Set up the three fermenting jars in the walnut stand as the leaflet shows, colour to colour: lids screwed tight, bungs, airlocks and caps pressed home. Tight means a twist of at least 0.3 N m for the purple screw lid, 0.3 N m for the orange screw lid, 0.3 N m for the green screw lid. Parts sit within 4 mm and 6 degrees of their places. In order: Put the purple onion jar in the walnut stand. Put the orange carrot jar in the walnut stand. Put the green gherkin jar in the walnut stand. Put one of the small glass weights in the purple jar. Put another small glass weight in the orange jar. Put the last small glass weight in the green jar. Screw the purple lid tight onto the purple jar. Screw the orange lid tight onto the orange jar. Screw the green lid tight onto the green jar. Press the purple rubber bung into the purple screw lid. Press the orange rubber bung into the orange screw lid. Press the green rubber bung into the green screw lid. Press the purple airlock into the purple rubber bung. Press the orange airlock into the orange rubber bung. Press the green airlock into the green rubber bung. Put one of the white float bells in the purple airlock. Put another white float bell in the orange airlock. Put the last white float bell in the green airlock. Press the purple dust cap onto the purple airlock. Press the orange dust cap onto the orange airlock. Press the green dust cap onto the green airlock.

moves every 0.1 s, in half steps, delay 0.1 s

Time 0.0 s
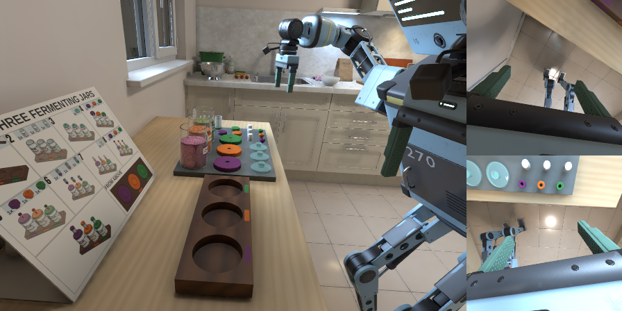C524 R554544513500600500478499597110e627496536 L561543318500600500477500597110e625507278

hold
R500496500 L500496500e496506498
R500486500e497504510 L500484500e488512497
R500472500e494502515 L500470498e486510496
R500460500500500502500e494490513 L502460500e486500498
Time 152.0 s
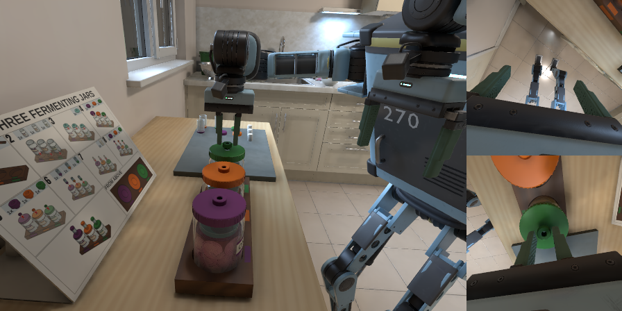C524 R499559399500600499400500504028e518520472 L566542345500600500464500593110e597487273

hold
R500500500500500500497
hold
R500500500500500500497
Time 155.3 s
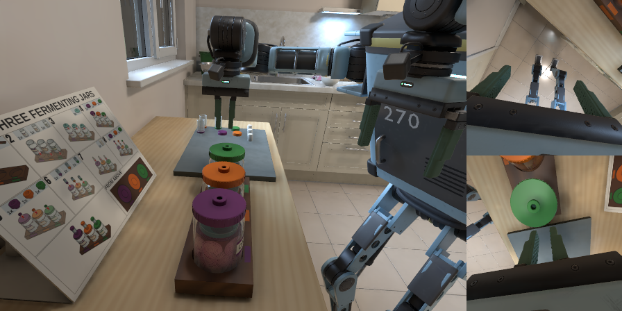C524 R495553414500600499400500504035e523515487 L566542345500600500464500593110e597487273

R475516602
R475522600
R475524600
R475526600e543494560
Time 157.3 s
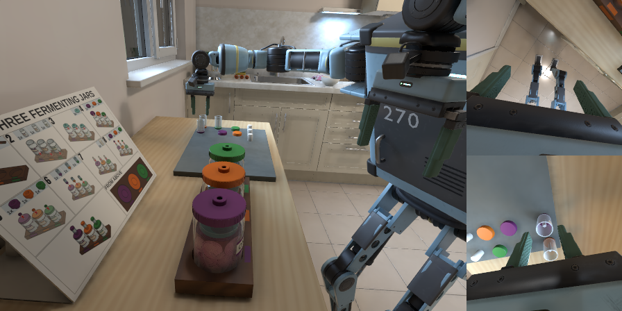C524 R470575519500600499400500504046e547516518 L566542345500600500464500593110e597487273

hold
hold
R502518496
R503538494
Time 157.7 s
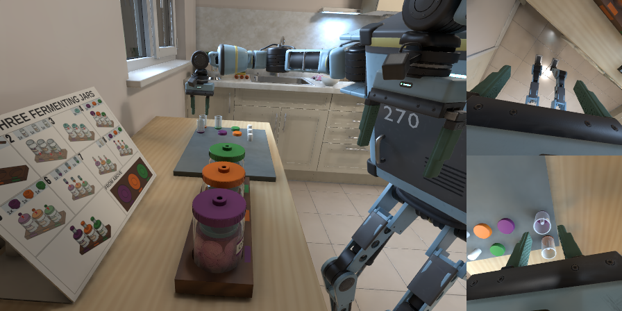C524 R470576519500600500400500504046e547517518 L566542345500600500464500593110e597487273

R502550496
R500552498
R500544500
R500532500
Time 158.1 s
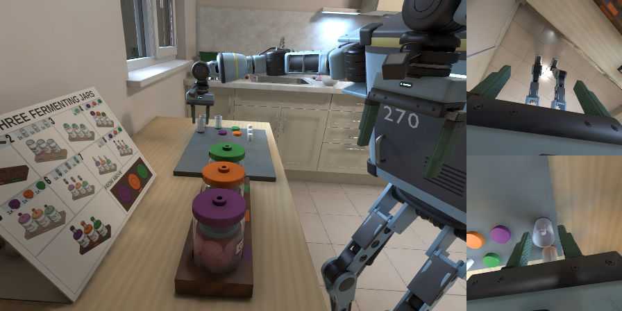C524 R471587518500600500400500504046e547520518 L566542345500600500464500593110e597487273

R500518500
hold
hold
R500500500500500500460
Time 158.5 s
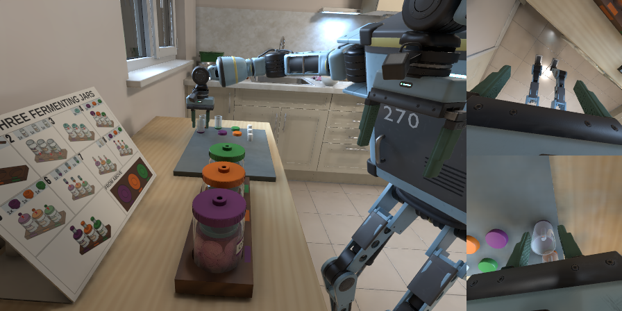C524 R471589518500600500400500504046e546520517 L566542345500600500464500593110e597487273

R500500500500500500460
R500500500500500500461
hold
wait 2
R500478500
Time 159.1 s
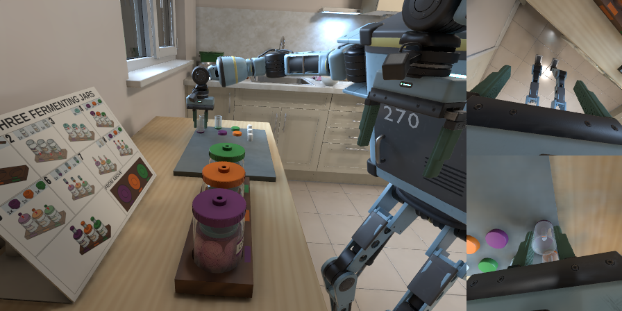C524 R471589518500600500400500504033e546520517 L566542345500600500464500593110e597487273

R501454496
R502442482
R507442465
R510444441
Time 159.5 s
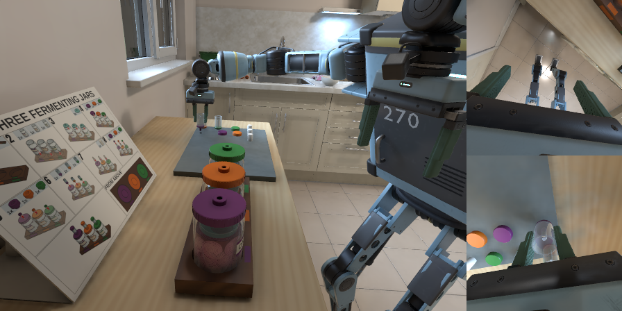C524 R471580515500600500400500504033e548517519 L566542345500600500464500593110e597487273

R512446421
R516454409
R514460403
R515464401e480490485
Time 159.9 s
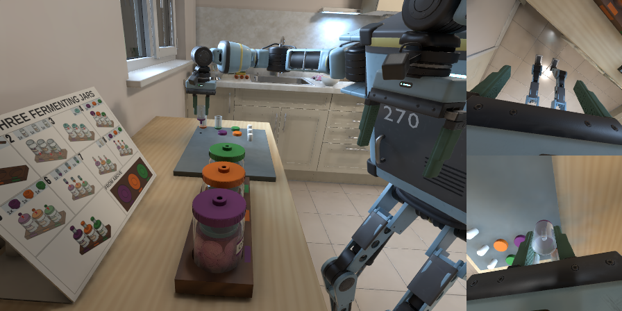C524 R474569498499600500400499504033e547516518 L566542345500600500464500593110e597487273

R515468401
R515470401
R515474401
R515476399500500500500
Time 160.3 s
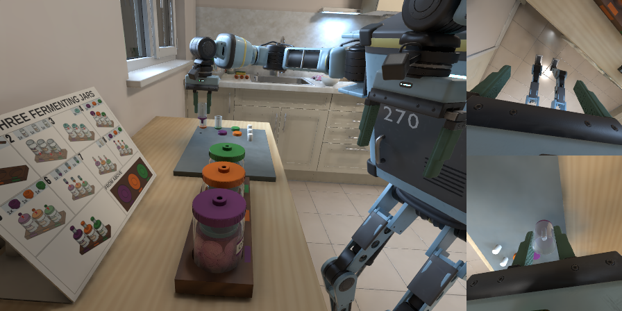C524 R477562476500600500400500504033e542515514 L566542345500600500464500593110e597487273

R517478399
R515480399
R515480399
R515482399e458494446
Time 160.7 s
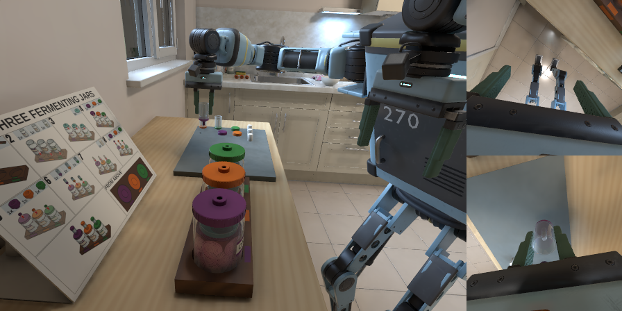C524 R480557453500600500400500504033e533516504 L566542345500600500464500593110e597487273

R515482397
R515482397
R515484399
R515486399
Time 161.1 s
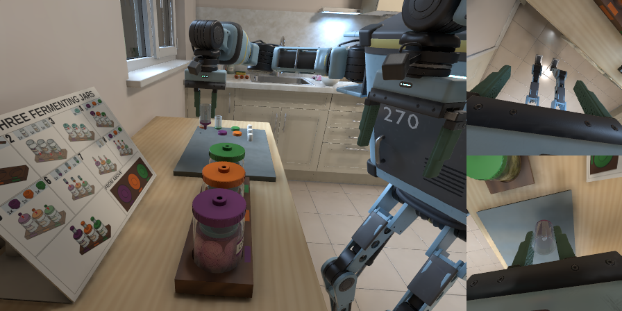C524 R483553430500600500400500504033e524515490 L566542345500600500464500593110e597487273

R515488397
R515488399e472490420
R515488397e476488416
R515490397e482478419
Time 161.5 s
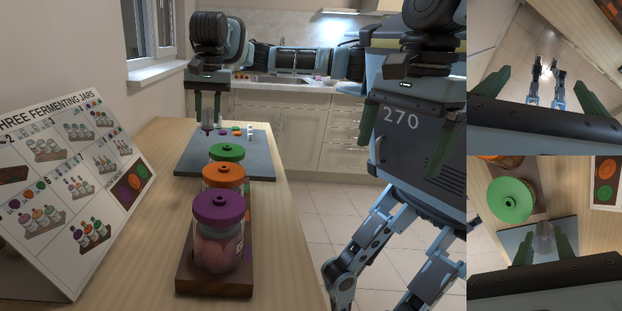C524 R486550408500600500400500504033e518513472 L566542345500600500464500593110e597487273

R515492397e486472418
R515492397e491478412
R515494397e496486407
R515494397
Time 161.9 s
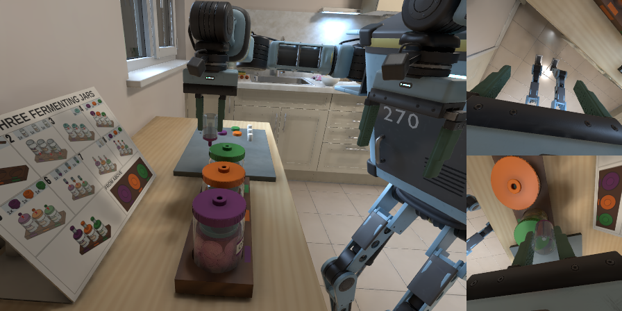C524 R490549385500600500400500504033e516508452 L566542345500600500464500593110e597487273

R515496397
R515496397
R515500397
R515502401
